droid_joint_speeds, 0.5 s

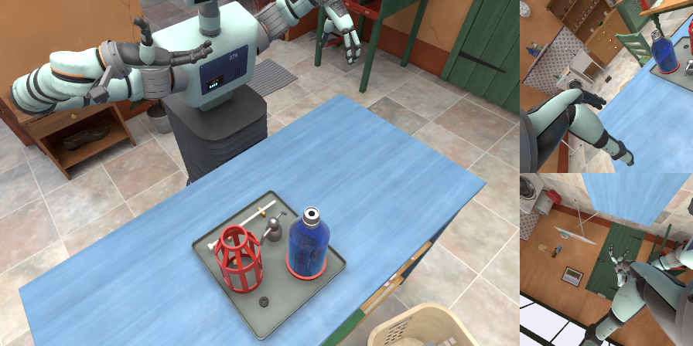R joints 110 111 -63 106 -3 49 -49, 462 -253 548, 50 56 66, -4 77 -63, 81, tips 12 -31 89, 18 110 90, 3 111 91. L joints 140 71 -80 107 133 -109 103, 480 131 364, 0 0 -100, -100 0 0, 81, tips 13 10 103, 18 -89 104, 3 -90 105. Torso joints 161. Base. Camera 965 -459 812, -52 35 -78, 61 79 -6

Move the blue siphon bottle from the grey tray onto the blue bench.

[-0.78, 0.33, 0.43, -0.02, 1.74, -1.11, 1.73, 0.00, 0.000, 0.000, 0.000, 0.000, 0.000, 0.000, 0.000, 0.000, 0.000, -0.01, 0.00, 0.00, 0.00, -0.01, 0.01, 0.00, 0.00, 0.000, 0.000, 0.000, 0.000, 0.000, 0.000, 0.000, 0.000, 0.000, 0.002, 0.000, 0.000, 0.000]
